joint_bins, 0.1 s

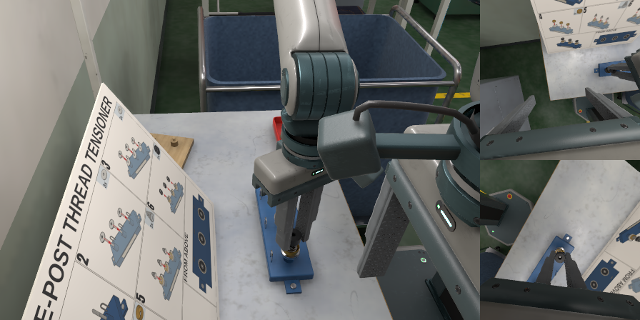R joints 107 -7 -111 87 -71 69 154, 525 163 74, 0 0 -100, 92 40 0, 24. L joints -26 127 30 111 120 -77 36, 505 404 245, 0 0 -100, 0 -100 0, 128. Torso joints 668. Base. Camera 656 531 555, -9 -75 -66, -99 10 2

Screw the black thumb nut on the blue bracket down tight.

125 129 132 128 124 132 89 70 128 128 128 128 128 128 128 255 128 128 128 128
